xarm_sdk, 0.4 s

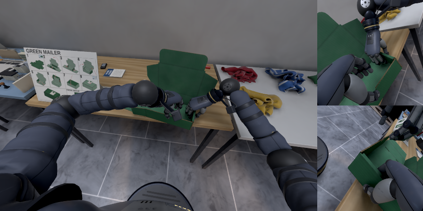R 506 -122 802, 0 1 -100, -10 99 1, 1, tips 21 42 121, 19 61 126, 4 57 125, -12 55 119, -27 55 109. L 444 -9 902, 9 -7 -99, -78 62 -12, 45, tips 15 -17 124, 21 -77 126, 4 -77 125, -13 -77 122, -28 -79 109. Base. Head 8 49. Camera 127 11 1300, 65 9 -75, 14 -99 0
right.set_servo_cartesian([505.6, -122.3, 802.5, 179.7, -0.1, -174.0])
right.set_gripper_position(12)
right.move_thumb(20.7, 42.5, 121.3)
right.move_index(18.7, 60.6, 126.1)
right.move_middle(4.2, 57.0, 124.6)
right.move_ring(-11.9, 54.9, 119.5)
right.move_little(-27.3, 55.0, 108.8)
left.set_servo_cartesian([444.2, -9.4, 901.5, -173.3, 0.0, -128.5])
left.set_gripper_position(403)
left.move_thumb(14.6, -16.8, 124.5)
left.move_index(21.0, -77.1, 125.6)
left.move_middle(3.8, -77.4, 125.3)
left.move_ring(-12.6, -77.3, 121.6)
left.move_little(-27.6, -79.5, 109.0)
base.move(0.0, 0.0, 0.0)
head.move(8.1, 48.7)

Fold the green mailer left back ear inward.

right.set_servo_cartesian([501.1, -122.7, 802.4, 179.9, 0.0, -172.0])
right.set_gripper_position(0)
right.move_thumb(19.6, 69.4, 107.3)
right.move_index(20.0, 37.0, 116.1)
right.move_middle(4.6, 49.6, 120.9)
right.move_ring(-11.8, 55.1, 119.7)
right.move_little(-27.4, 54.8, 108.8)
left.set_servo_cartesian([463.0, 53.9, 902.0, -175.8, -0.1, -145.1])
left.set_gripper_position(405)
left.move_thumb(14.7, -17.1, 124.5)
left.move_index(21.0, -76.7, 125.6)
left.move_middle(4.2, -77.5, 125.9)
left.move_ring(-12.6, -76.7, 121.6)
left.move_little(-27.6, -79.2, 109.0)
head.move(7.9, 48.8)
